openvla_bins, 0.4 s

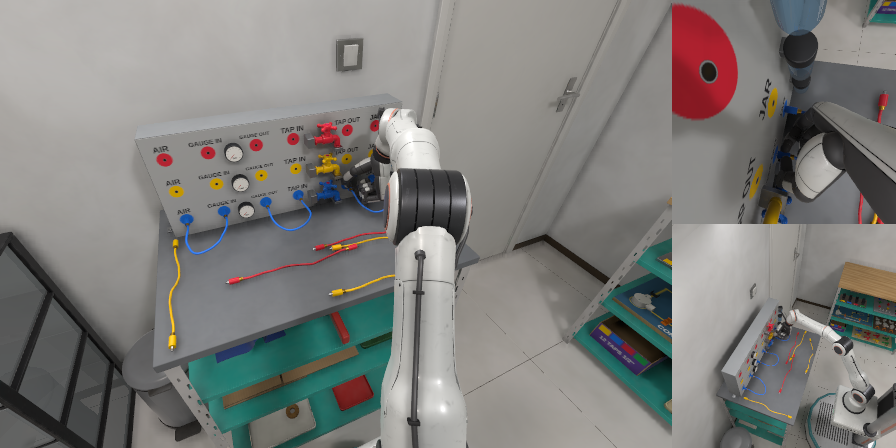R 34 -114 1003, -78 30 54, 62 45 64, 0, tips 19 54 154, 26 80 158, 9 64 89, -14 62 79, -32 60 72. Base. Head -23 38. Camera 586, 0 -78 -62

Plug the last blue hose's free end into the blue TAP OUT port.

128 129 128 130 127 127 3 125 103 140 123 154 142 128 126 140 128 126 135 128 125 136 128 128 128 128 128
